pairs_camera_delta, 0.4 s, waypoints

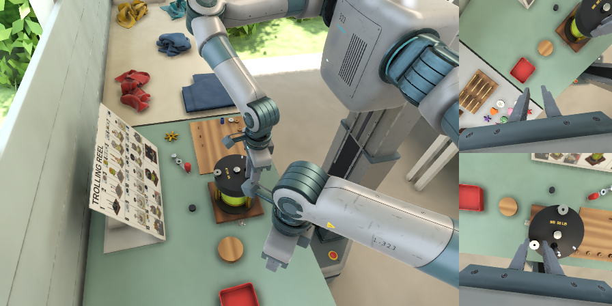R 68 82 868, -3 67 74, -22 -73 65, 33. L 101 229 618, -3 67 74, 44 -66 61, 31. Base. Camera 874, 3 -67 -74

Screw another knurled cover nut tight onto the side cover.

R: position x=+0 y=+0 z=-1 rotation rx=+2.1 ry=-41.6 rz=-46.4 | L: position x=+0 y=+0 z=+0 rotation rx=-0.1 ry=+0.0 rz=+0.0 | base forward=+0 left=+0 turn_left=+0.0
